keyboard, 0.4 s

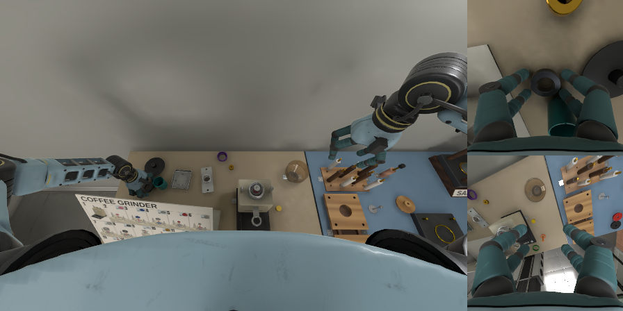R 299 399 216, 0 100 0, 94 0 -34, 53, tips 19 -35 131, 19 35 131, -19 35 131, -19 -35 131. L -401 767 245, 0 100 0, 26 0 96, 47, tips 19 32 131, 19 -32 131, -19 -31 131, -19 32 131. Base. Head 0 62. Camera 1525, 0 88 47, 100 0 0

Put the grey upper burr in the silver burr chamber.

L> x31 thumb 0 -8 0 index 0 8 0 middle 0 9 -2 ring 0 -9 -2
